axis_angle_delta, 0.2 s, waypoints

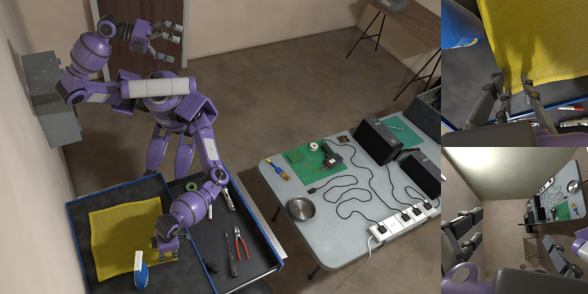R 242 142 805, -23 95 -22, -18 -26 -95, 128. L 717 294 137, 0 0 -100, -82 -58 0, 30. Camera 1260 531 1555, -64 -11 -76, -29 95 11

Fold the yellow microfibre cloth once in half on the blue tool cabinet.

right position: 0.0 0.0 0.0
left position: 0.0 0.0 -0.6; rotation: -0.27 -0.67 -0.69 0.5
